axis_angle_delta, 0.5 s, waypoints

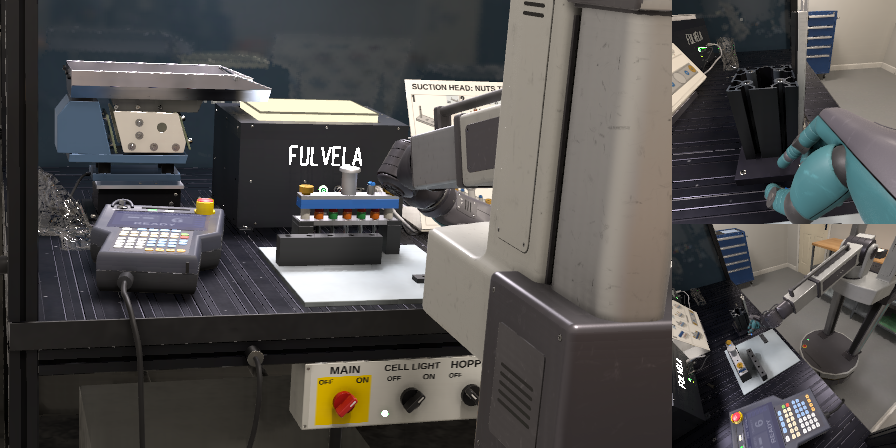R 720 -104 57, 59 -25 -77, -38 -93 1, 7, tips 15 29 122, 15 66 123, 6 36 87, -9 31 78, -18 32 70. Base. Camera -930 640 509, 93 -29 -23, -28 -96 6

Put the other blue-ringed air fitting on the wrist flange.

position: -1.5 0.7 -2.4; rotation: 0.81 0.26 -0.53 0.2; gripper: 0.7; thumb: 0.0 0.1 0.0; index: 0.0 -0.1 0.0; middle: 0.0 0.0 0.0; ring: 0.0 0.0 -0.1; little: 0.1 0.0 0.0
